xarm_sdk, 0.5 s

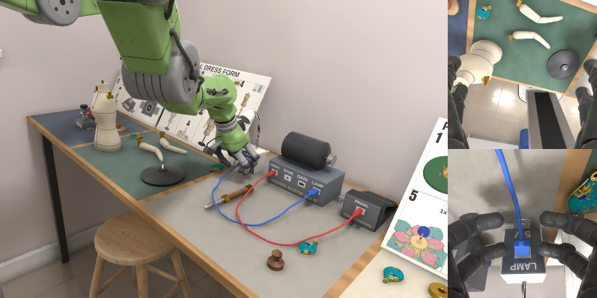R 579 -129 29, 40 -12 -91, 29 96 0, 33, tips 18 -25 130, 18 24 131, -18 25 131, -18 -25 131. L 550 200 301, 0 0 -100, 0 -100 0, 126, tips 18 74 147, 18 -74 147, -18 -74 147, -18 74 147. Base. Camera -193 -499 434, 81 45 -38, 50 -86 6
right.set_servo_cartesian([579.4, -129.5, 28.8, 179.8, 24.5, 163.1])
right.set_gripper_position(224)
right.move_thumb(18.4, -24.7, 130.5)
right.move_index(18.4, 24.5, 130.6)
right.move_middle(-18.4, 24.5, 130.7)
right.move_ring(-18.4, -24.7, 130.7)
left.set_servo_cartesian([550.2, 199.9, 301.0, 179.8, 0.0, 0.0])
left.set_gripper_position(850)
left.move_thumb(18.4, 74.0, 146.6)
left.move_index(18.4, -74.1, 146.5)
left.move_middle(-18.4, -74.1, 146.5)
left.move_ring(-18.4, 74.1, 146.5)
base.move(0.0, 0.0, 0.0)

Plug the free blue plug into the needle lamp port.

right.set_servo_cartesian([544.4, -119.5, 54.1, 179.8, 24.6, 163.1])
right.set_gripper_position(220)
right.move_thumb(18.3, -24.3, 130.2)
right.move_middle(-18.4, 24.3, 130.8)
right.move_ring(-18.4, -23.7, 130.5)
left.set_servo_cartesian([550.1, 199.8, 301.1, 179.8, 0.0, 0.0])
base.move(0.2, -0.1, 0.0)
